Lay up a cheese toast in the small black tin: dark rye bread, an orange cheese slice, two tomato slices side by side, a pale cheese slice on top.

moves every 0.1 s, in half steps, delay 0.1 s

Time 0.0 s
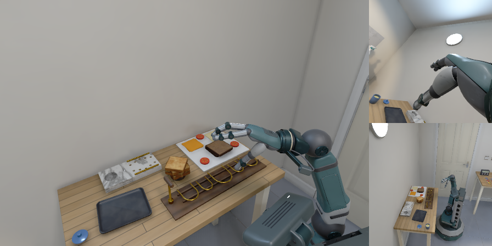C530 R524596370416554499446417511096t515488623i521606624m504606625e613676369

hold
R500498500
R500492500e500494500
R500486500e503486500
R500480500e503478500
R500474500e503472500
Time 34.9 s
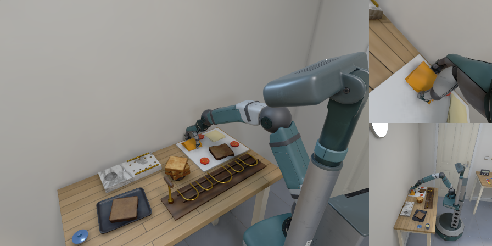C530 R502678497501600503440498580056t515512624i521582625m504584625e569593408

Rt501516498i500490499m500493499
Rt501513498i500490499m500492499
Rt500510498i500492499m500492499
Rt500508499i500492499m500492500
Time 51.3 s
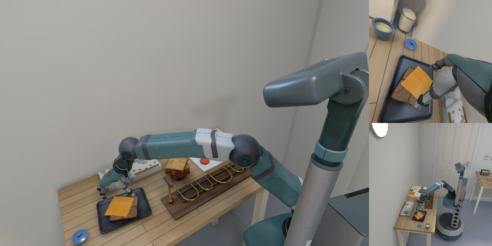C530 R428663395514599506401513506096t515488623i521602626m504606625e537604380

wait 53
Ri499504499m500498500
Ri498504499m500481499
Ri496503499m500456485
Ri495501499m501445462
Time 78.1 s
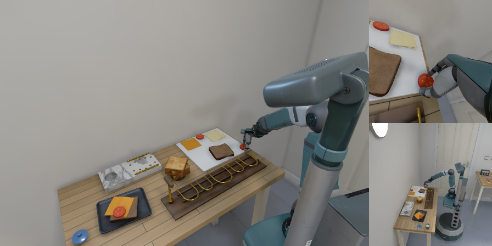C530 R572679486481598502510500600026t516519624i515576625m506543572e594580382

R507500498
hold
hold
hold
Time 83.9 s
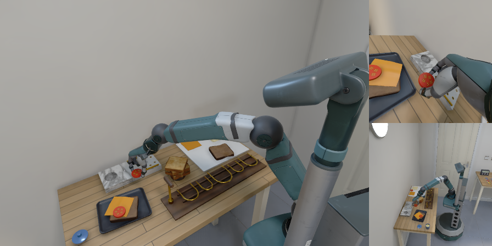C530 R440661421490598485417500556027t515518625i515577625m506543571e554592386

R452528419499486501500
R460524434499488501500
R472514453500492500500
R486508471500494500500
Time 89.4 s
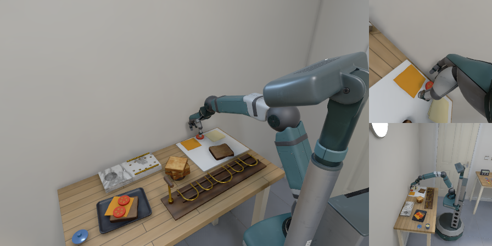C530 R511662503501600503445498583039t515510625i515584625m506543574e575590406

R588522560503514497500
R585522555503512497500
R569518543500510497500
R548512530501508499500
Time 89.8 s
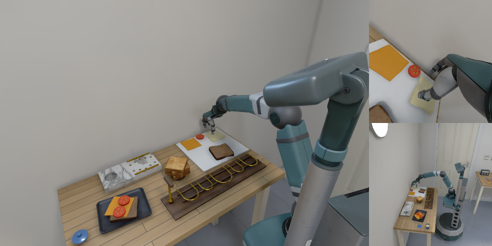C530 R529667515504600504454498589039t515510625i515584625m506543574e578592411

R531506520500506500500
R520504510500504500500
R510502507
hold
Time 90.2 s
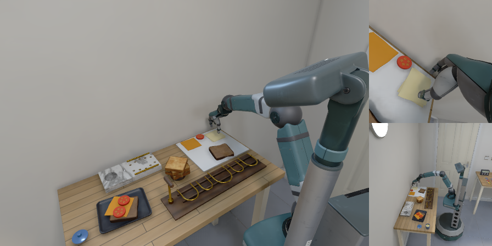C530 R535669518504600504457499590039t515510625i515584625m506543574e579593412

hold
hold
Ri500501501
Rt500495500i501507501m499501511
Rt500487500i504514500m498510531
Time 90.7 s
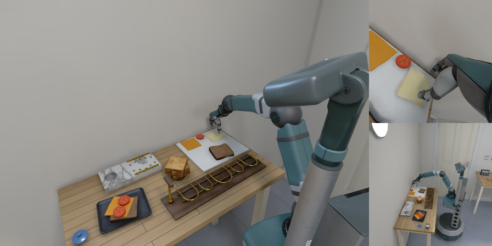C530 R535669518504600504457498590041t515509625i515586626m506543577e579593413

Rt500482499i506518499m498538547
Rt500483498m499559538
Ri503508498m500545520
Rm500526502
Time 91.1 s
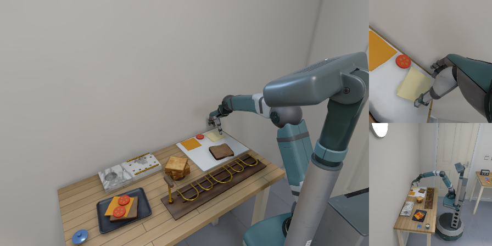C530 R535669518504600504457498590095t515489623i521604625m504594626e579593412

Rm500512499
hold
hold
hold
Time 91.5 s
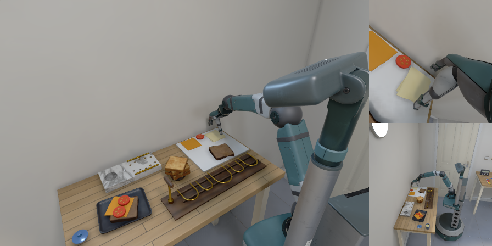C530 R535669518504600504457498590096t515488623i521602626m504606625e579593412

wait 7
R501504499t500502501i500503499m500498500
R500520497t500501500m500499500
R500536494
R500538494
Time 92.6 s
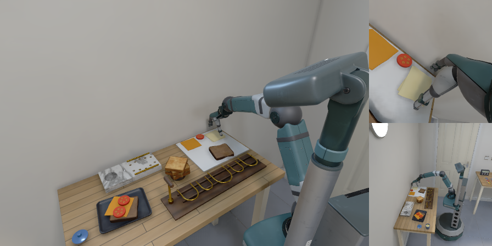C530 R535671518504600504457498590096t515488623i521602625m504605625e579593413

R500530497
R500524500
R500518500
hold
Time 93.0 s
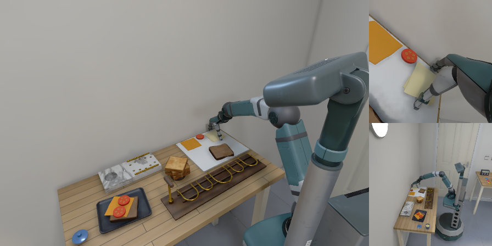C530 R535678517504600504457498590096t515489623i521602625m504605625e578594414

R500502500
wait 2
Rt500508501i500496500m500494500
Rt500514501i500490500m500488500
Rm500488500
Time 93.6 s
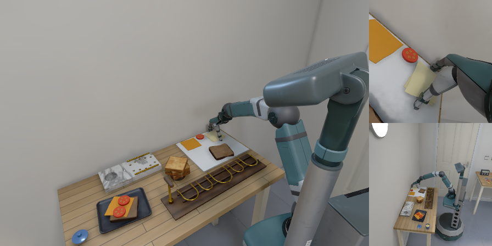C530 R535679517504600504457498590093t515492623i521599626m504602625e578594414

Ri500494499m500488500
Ri500493499m500495500
Rt500504498i500496500m500495500
Ri500496500
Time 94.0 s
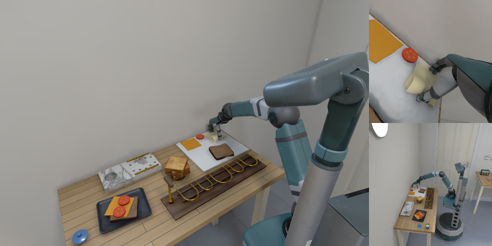C530 R535678517504600504457498590072t515502624i521590625m504590625e578594414

Rm500498500
Rt501504501i500498500m500498500
Ri500498500
hold
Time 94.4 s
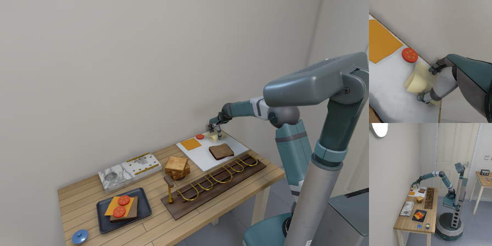C530 R535678517504600504457498590068t515504624i521588625m504588625e578594414

hold
hold
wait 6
Rt500507500i500497500m500498500
Rt501512500i500493500m500496500
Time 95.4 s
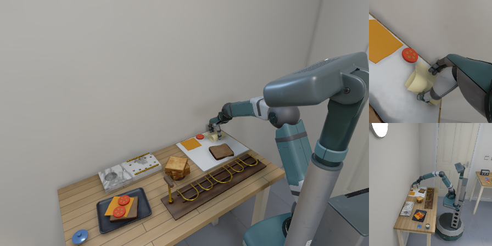C530 R535678517504600504457499590065t515506625i521586625m504587625e578594414

Rt501516499i500491500m500495499
R500502500t501515498i500490499m500493499
Rt501514498i500490499m500492499
R500502500t500512498i500489499m500491500
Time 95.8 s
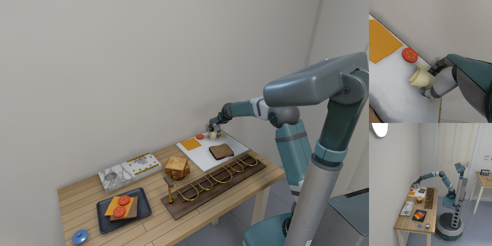C530 R535678517504600504457498590039t516523623i521576625m504579624e578594414

Rt500509499i500490499m500492500
R500500500t500508499i500491499m500492500
Rt500507499i500492499m500493500
R500498500t500507498i500493499m500493499
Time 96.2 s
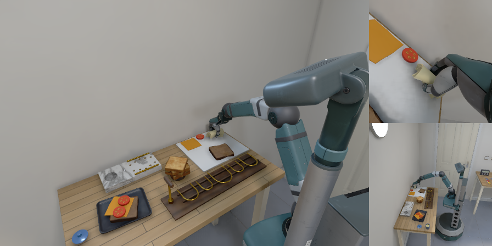C530 R535679517504600504457498590019t516533622i521565624m504569624e578594414

Rt500507498i500494499m500494499
Ri500495499m500495499
R500498500t500504499i500496499
Rt500504499i500496499m500497500
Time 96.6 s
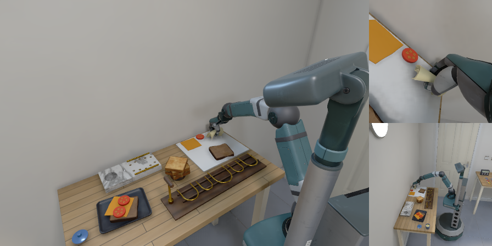C530 R535678517504600504457498590008t516538621i521560623m504563623e578594414

R500498500i500496499m500497500
R500498500t500504499i500496499
Rt500505499i500495499m500497500
R500498500
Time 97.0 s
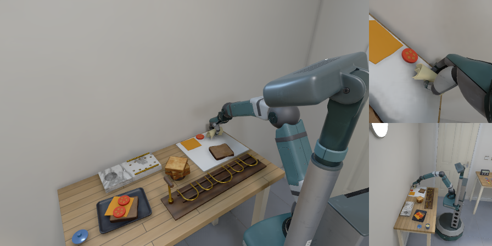C530 R535678517504600504457498590006t516539621i521559624m504561624e578594414

hold
R500498500t500506499i500493498m500497499
hold
R500498500m500496499
Rt501507498i499493498
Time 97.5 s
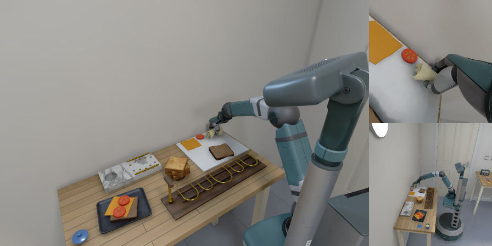C530 R535678517504600504457498590005t516540622i521559624m504560624e578594414

Ri499493498
Rm500497499
Rt501508498i500492498
Rm500497499
Rm500496499
Rt501509497i499492497
Ri499491497
Rt501510497m500496499
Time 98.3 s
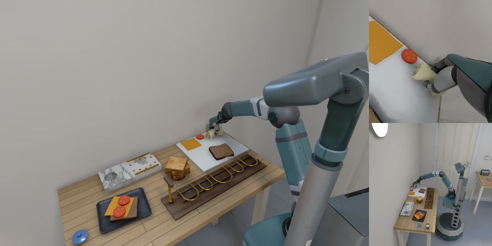C530 R535678517504600504457498590004t516539623i521558625m504558625e578594414

hold
R501498499t500505499i500496499m500501500
R503500497t499483504i500517504m500520503
R504502496t499461503i500536502m500541502
R504502493t500454500i500542499m500544500
R503500494t500464496i500535494
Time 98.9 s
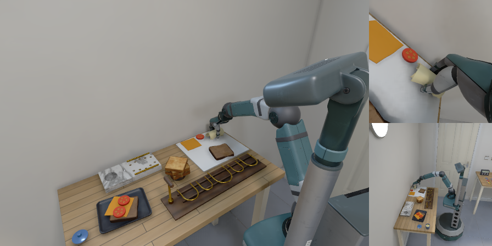C530 R535678516504600504457498590069t515507627i521589628m504594628e579593413

R503500497i500522494m501513497
R501500499i500507498
Ri500500501
hold
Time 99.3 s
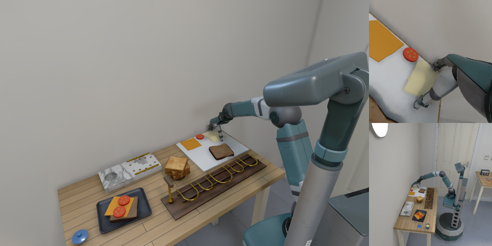C530 R536678516504600504457498590096t515489623i521608623m504607625e579593413

Ri500498501
hold
hold
hold
hold
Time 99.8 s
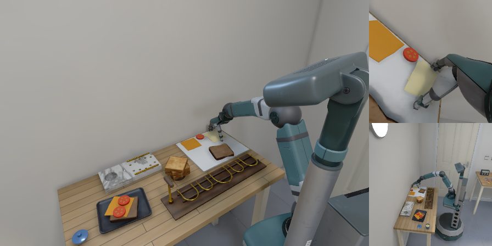C530 R535678516504600504457498590096t515488623i521606624m504607625e579593413

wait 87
R496504502
R493506502
hold
R499500501501500501500
R500500500
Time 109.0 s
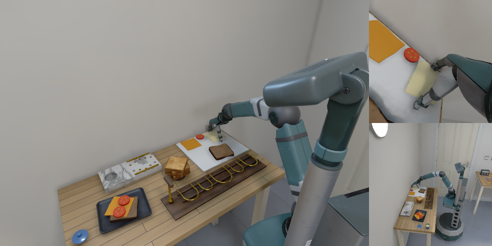C530 R535679516504600504457498590096t515488623i521606624m504607625e578593414

hold
hold
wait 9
Rt500518502i500488501m500488500
hold
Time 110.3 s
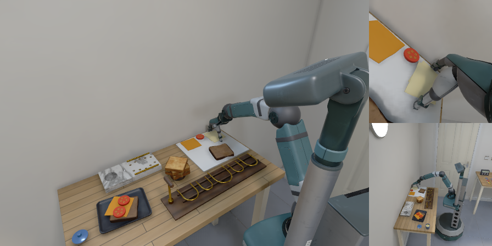C530 R535679516504600504457498590096t515489623i521605624m504606625e578593413

Rt500516501i500487500m500488500
Rt500505500i500490500m500489500
Rt500504500i500494500m500495500
Ri500496500m500495500
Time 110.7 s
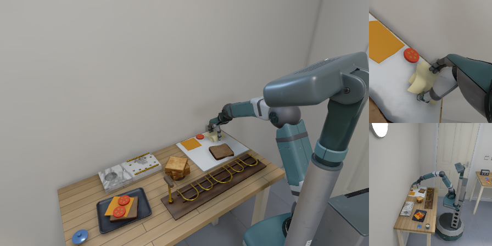C530 R535678516504600504457498590070t515505624i521589625m505590625e578593413

Rt500505500m500501500
hold
Rm500501500
Rt501504500m500499500
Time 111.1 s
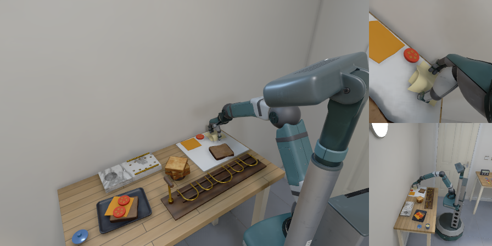C530 R535678516504600504457498590067t515507624i521587625m505590625e578593413

Ri500499500
hold
Rt500503500i500498500
Rm500499500
Rt500507500i500496500m500497500
R500500500t501512500i500493500m500495500
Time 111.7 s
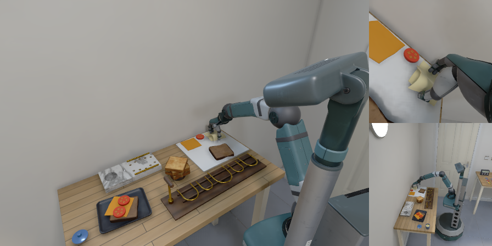C530 R535678516504600504457498590063t515509624i521585625m505589625e578593413

Rt501518499i500490500m500494500
Rt501516498i500490499m500493499
Rt501514498i500490499m500492499
R500498500t501510498i500491499m500492499
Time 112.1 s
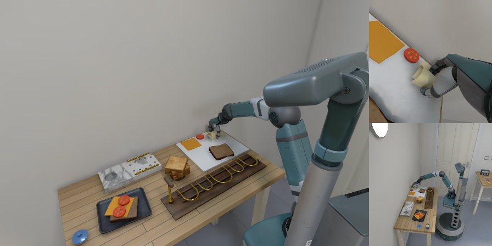C530 R535678516504600504457498590037t516526623i521575625m505581625e579593413

Rt500508498i500492499m500493499
Rt500507499i500493499m500493500
Rt500506499i500494499m500494500
Rt500505499i500495499m500495500
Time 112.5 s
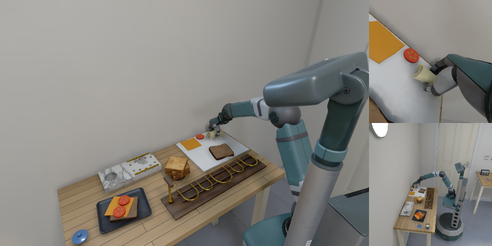C530 R534678516504600504457498590019t516535622i521566624m505572624e579593413

R500498500t500505499i500495500m500496500
Rt500505499i500496500m500496500
Rt500505499i500496500m500496500
R501498501t500505499i499495499m500496500
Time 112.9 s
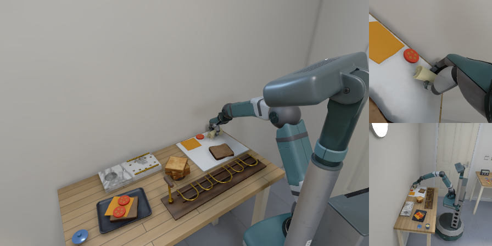C530 R534678516504600504457498590011t516539621i521562624m505568624e579593413

Rt500506499i499495499
Ri499494498m500497499
Rt501506498m500496499
R500498500t501507498i500493498
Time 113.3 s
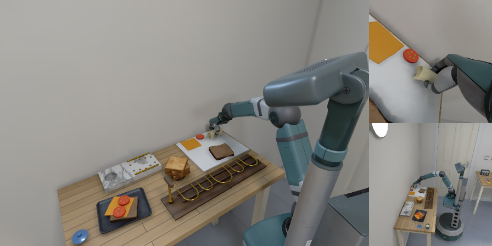C530 R535678516504600504457498590008t516540622i520561624m505565624e579593413

hold
R500498500
R500498500i500493498m500497499
Rt501507498
R500498500i500492498
hold
Rt500508497m500497499
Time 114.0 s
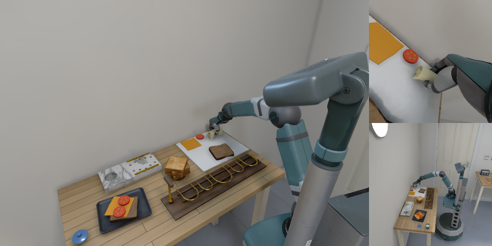C530 R534677516504600504457498590006t516540622i521560625m505562624e579593413

hold
Ri499492497m500497499
Rt500504499i499496499m500501500
Rt499482505i500516504m499518504
R501502499t499459504i500538502m500532504
Rt500452500i500543498m500536501
R500500500t500464496
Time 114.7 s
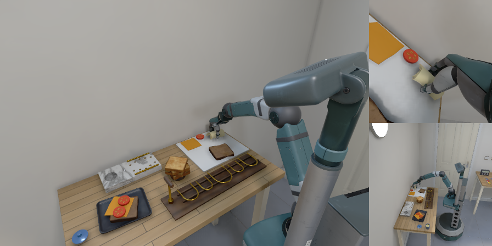C530 R535677516504600504457498590072t515506627i521594628m504591628e579593413

Rm500515497
hold
hold
hold
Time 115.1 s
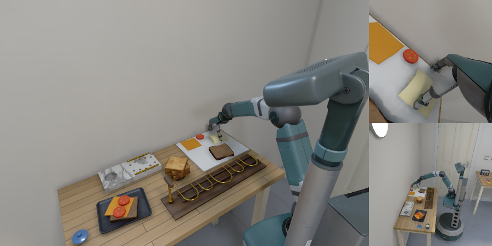C530 R535677516504600504457498590096t515488623i521603625m504606625e579593413

hold
R501502499
hold
hold
R500502500
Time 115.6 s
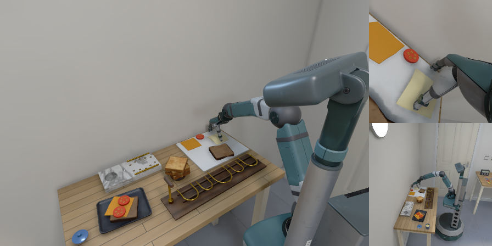C530 R535678516504600504457498590096t515488623i521603625m504606625e579593413

R501502499
hold
hold
hold
hold
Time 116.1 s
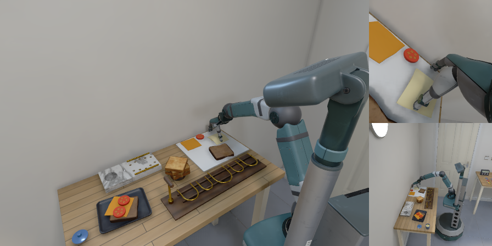C530 R535678516504600504457498590096t515488623i521603625m504606625e579593413

R501500499
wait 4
R500500497
hold
hold
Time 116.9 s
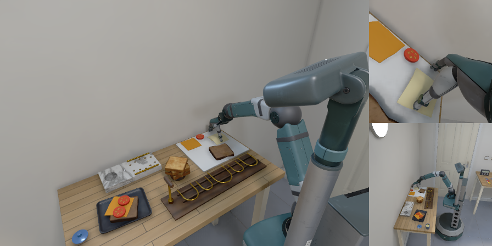C530 R535678515504600504457498590096t515488623i521603625m504606625e579593412

hold
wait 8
R505500494t500503501i500499500m500499500
R509500487t500510503i500495502m500496501
R513498482500500500500t500504501i500499500m500498500
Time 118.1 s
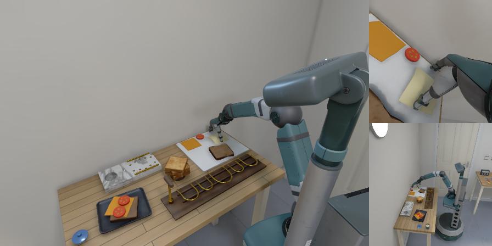C530 R536678514504600504457498590096t515491624i521599626m504605625e579592411

R513500482t500512502i500494501m500494500
R509502487t500495499i501505499m500500499
R507504493500500500500m500501500
R504504496t500491498
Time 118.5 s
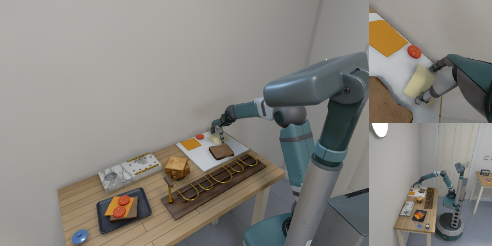C530 R538678511504600505457498590095t515492624i521602626m504603625e581590409

R501502499t500497499
hold
Rt500501500
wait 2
Rt500514501i500491500m500488500
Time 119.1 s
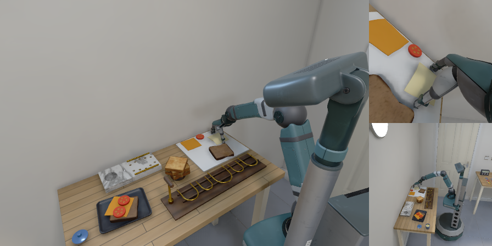C530 R538679511504600505457498590096t515490624i521602626m504604625e581590409

R500500500501500501500t500515501
Rt500513500i500490499m500489499
Rt500504500i500491499m500495500
Rt500505500i500496500m500495500
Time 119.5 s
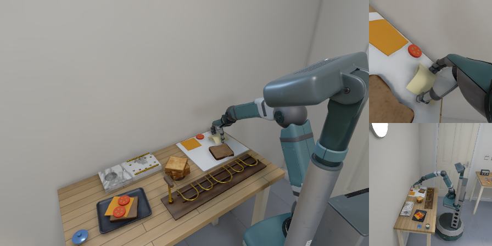C530 R538678511504600505457497590072t515504624i521591625m504591625e581590409

Ri500496500m500495500
Rt500505500i500499500m499500500
Rt500504500m500501500
Rt500504500i500499500m500501500
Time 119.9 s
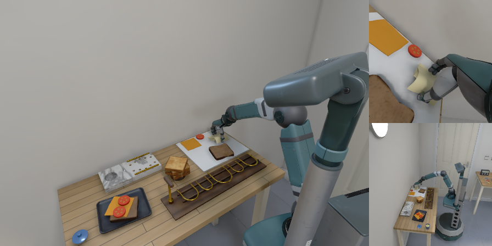C530 R538678511504600505457497590066t515506624i521587625m504588625e581590409

Rt500504500
Rm500499500
Ri500498500
Rt501505500i500497500m500498500
R503500497503500500500t501510500i500494500m500497500
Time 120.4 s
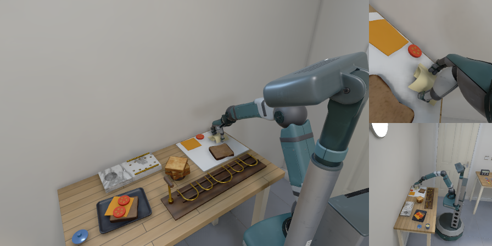C530 R538678511504600505457497590064t515508624i521586625m504588625e581590409

R504498496504500501500t501516499i500491500m500494500
R505496494506500503500t501517498i500490499m500493499
R504496493506500503500t501514498i499490499m500492499
R504496493509500502500t500511498i499490499m500492499
